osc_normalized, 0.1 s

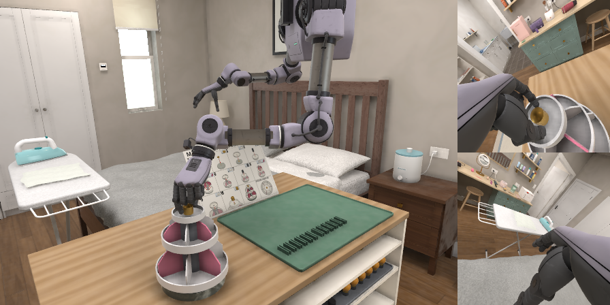R 439 -412 404, 19 1 -98, 98 -7 19, 96, tips 15 -12 123, 26 105 124, 5 106 125, -16 106 122, -40 102 103. L 441 405 236, 0 -1 -100, -50 -86 1, 21, tips 15 -21 125, 23 -71 126, 5 -43 74, -11 -40 66, -27 -38 59. Base. Camera 318 1201 603, 1 -96 -26, -100 0 -4

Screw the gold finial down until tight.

[0.000, 0.000, 0.000, 0.000, 0.000, 0.000, -1.00, 0.000, 0.000, 0.000, 0.000, 0.000, 0.000, 0.000, 0.000, 0.000, 0.000, 0.000, 0.000, 0.000, 0.000, 0.000, -0.002, -0.003, 0.002, 0.000, -0.001, 0.322, 0.57, 0.000, 0.000, 0.000, 0.000, 0.000, 0.000, 0.000, 0.000, 0.000, 0.000, 0.000, 0.000, 0.000, 0.000, 0.000, 0.000, 0.000, 0.000]
